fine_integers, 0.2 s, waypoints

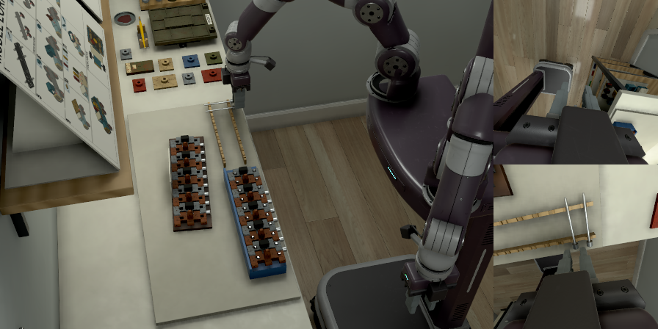R 433 -370 55, 1 0 -100, -1 -100 0, 18. L 221 418 145, 0 -1 -100, 100 -1 0, 30. Base. Camera 721 1076 1331, -15 -68 -72, -98 21 0
43261,-36985,5507,31372,-144,123,1770,22113,41814,14469,22317,22070,-81,2993,0,0,0

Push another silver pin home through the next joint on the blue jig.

43422,-37095,4929,31369,-146,129,1770,22100,41799,14478,22304,22059,-87,2993,4,-8,1
